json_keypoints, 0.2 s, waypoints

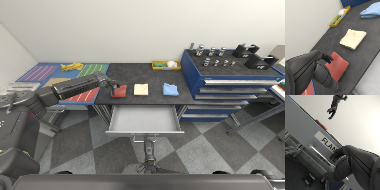R 308 -24 710, 57 4 -82, 82 6 58, 39, tips 13 14 104, 20 66 106, 5 66 105, -8 34 55, -18 33 50. L 612 197 922, -5 1 -100, -97 25 5, 74, tips 13 4 104, 20 -83 106, 5 -83 106, -8 -34 55, -18 -33 50. Base. Head 0 50. Camera 131 1 1448, 64 0 -77, 0 -100 0
{"right": {"points": [238.8, -28.7, 807.7, 283.5, -25.6, 692.5, 331.9, -22.4, 726.7], "thumb": [12.6, 13.7, 104.2], "index": [19.9, 65.7, 105.5], "middle": [5.5, 65.7, 105.4], "ring": [-8.5, 33.5, 55.3], "little": [-18.0, 32.6, 50.3]}, "left": {"points": [618.0, 196.1, 1042.1, 566.3, 209.2, 924.7, 657.5, 185.6, 919.9], "thumb": [12.6, 4.3, 104.4], "index": [19.8, -82.8, 105.5], "middle": [5.3, -82.5, 105.6], "ring": [-8.4, -33.7, 55.5], "little": [-18.1, -33.1, 50.1]}, "base": [0.0, 0.0, 0.000], "head": [-0.001, 0.873]}

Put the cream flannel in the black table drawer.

{"right": {"points": [233.1, -29.2, 845.5, 269.6, -26.3, 726.8, 323.8, -22.7, 760.8], "thumb": [12.6, 11.5, 104.2], "index": [19.9, 67.5, 105.5], "middle": [5.8, 68.0, 105.3], "ring": [-8.5, 33.4, 55.3], "little": [-17.8, 32.7, 50.4]}, "left": {"points": [617.4, 196.1, 1042.7, 565.6, 209.3, 925.2, 657.5, 185.5, 920.4], "thumb": [12.7, 4.3, 104.6], "index": [19.8, -83.2, 105.6], "middle": [5.3, -82.7, 105.6], "ring": [-8.5, -33.8, 55.2], "little": [-17.8, -33.2, 50.1]}, "base": [-0.1, 0.0, 0.000]}
